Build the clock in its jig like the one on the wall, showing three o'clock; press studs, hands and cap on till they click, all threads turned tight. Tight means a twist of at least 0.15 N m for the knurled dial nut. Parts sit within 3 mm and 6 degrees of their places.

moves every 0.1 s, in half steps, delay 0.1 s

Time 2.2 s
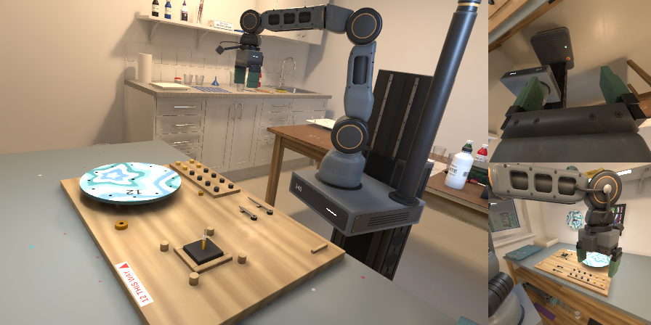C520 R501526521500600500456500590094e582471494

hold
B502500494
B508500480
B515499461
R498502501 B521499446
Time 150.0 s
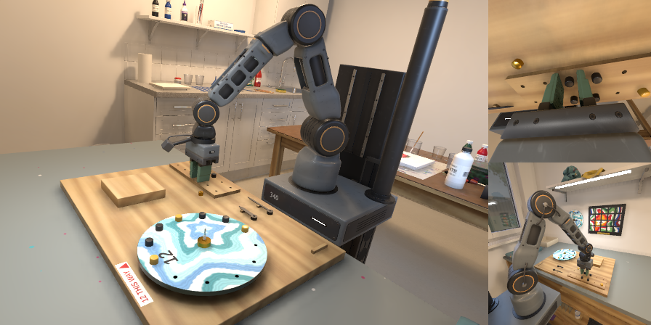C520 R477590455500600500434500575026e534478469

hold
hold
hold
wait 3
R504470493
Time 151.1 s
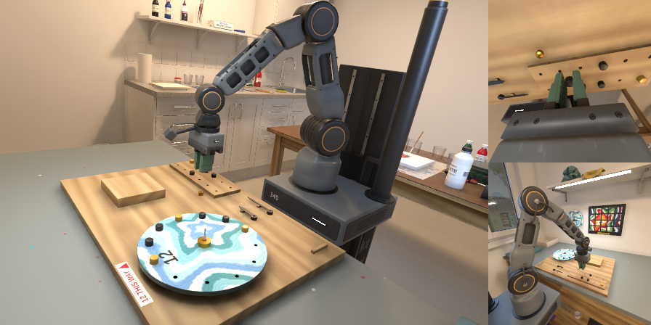C520 R481579448500600500434500575014e542475469

R550488404
R551498400
R549500399
R549502399
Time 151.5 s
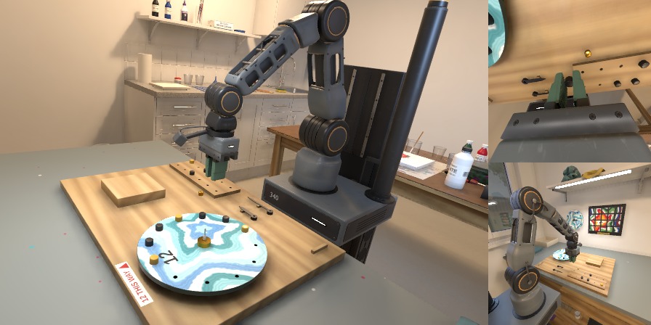C520 R491576427500600500434500575014e547474465

R549502401
R551500400
R552500398
R549502399
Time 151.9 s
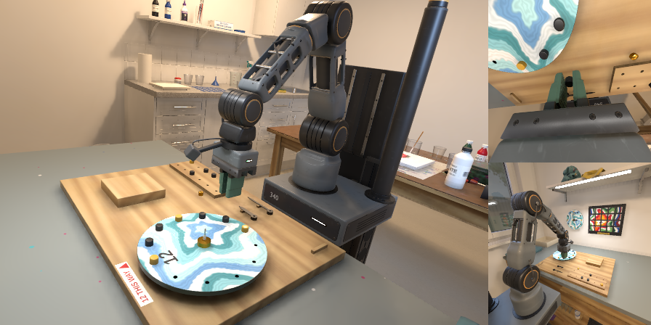C520 R502576405500600500434500575014e548475458

R549504399
R549506401
R545510408
R532516432
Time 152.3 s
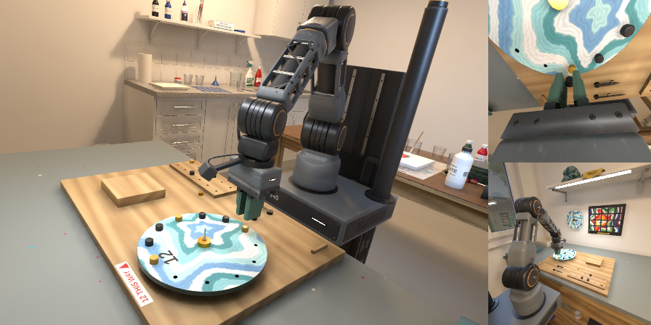C520 R513577384500600500434500575014e548479447

R522522456
R510520478
R502516492
hold
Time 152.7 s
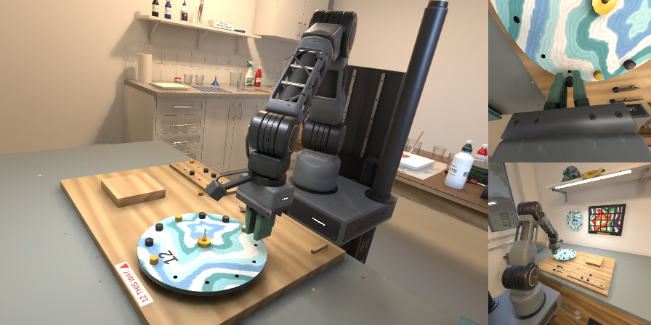C520 R517581376500600500434500575014e548482439

R499504502
hold
hold
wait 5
R500510500
